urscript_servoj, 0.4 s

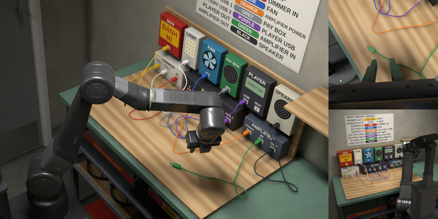R joints 35 31 63 26 89 -99, 510 -270 159, 21 39 -90, 89 -45 1, 28. Torso joints 310. Base. Camera -457 -1137 1357, 53 58 -63, 77 -63 7
servoj([0.6122, 0.5454, 1.0971, 0.4492, 1.5585, -1.7363])
rq_move(191)
set_torso([0.310])
set_base([0.000, 0.000, 0.0000])

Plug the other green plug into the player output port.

servoj([0.6392, 0.5186, 1.1623, 0.4254, 1.6122, -1.9282])
set_base([0.000, 0.000, -0.0001])
